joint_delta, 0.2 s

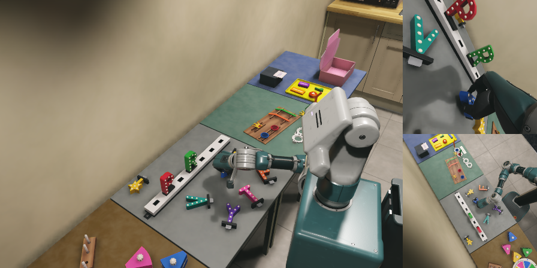R joints -16 47 3 123 8 -72 24, 423 -391 47, 1 -41 -91, 99 -12 6, 12, tips 15 27 124, 15 63 125, 6 44 64, -10 41 57, -22 41 52. Torso joints 681. Base. Camera 125 501 1045, 31 -70 -64, -93 -38 -4

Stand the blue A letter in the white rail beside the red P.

R544454501498477449552488t501512497i502490497m500501499r500500500l500501499
